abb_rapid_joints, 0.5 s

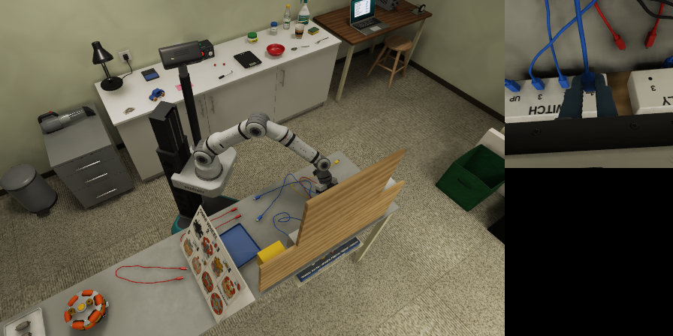R joints -4 41 84 -40 37 73, 770 -33 115, 42 -35 -84, 64 77 0, 14. Torso joints 420. Base. Camera 675 -973 1481, -21 59 -78, 95 33 -1
MoveAbsJ [-4.2,41.5,83.6,-39.8,36.6,72.9], vmax, fine, tool0;
g_MoveTo 13.7;
Set_torso [419.7];
Set_base [0.0,0.0,0.0];

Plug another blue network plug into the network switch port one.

MoveAbsJ [-1.5,46.4,76.6,-37.7,36.6,67.9], vmax, fine, tool0;
g_MoveTo 0.0;
Set_base [-0.1,0.0,0.0];
